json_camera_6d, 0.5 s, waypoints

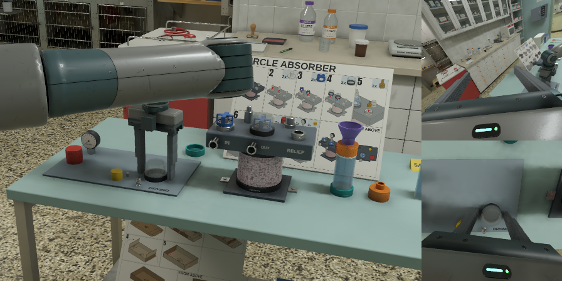R -138 77 1282, -3 93 37, 91 17 -37, 74. L -522 -379 1265, 80 1 60, 52 48 -71, 128. Base. Camera 575, 3 -93 -37
{"right": {"position": [-0.138, 0.077, 1.282], "rotation": [0.406, -0.324, 0.854, 0.913, 0.174, -0.369], "gripper": 0.074}, "left": {"position": [-0.522, -0.379, 1.265], "rotation": [0.293, -0.876, -0.383, 0.520, 0.482, -0.705], "gripper": 0.128}, "base": [0.000, 0.000, 0.000]}

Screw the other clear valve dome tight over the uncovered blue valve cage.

{"right": {"position": [-0.138, 0.080, 1.283], "rotation": [0.406, -0.325, 0.854, 0.913, 0.174, -0.368], "gripper": 0.053}, "left": {"position": [-0.522, -0.379, 1.265], "rotation": [0.293, -0.876, -0.384, 0.520, 0.483, -0.705], "gripper": 0.128}, "base": [0.000, 0.000, 0.000]}
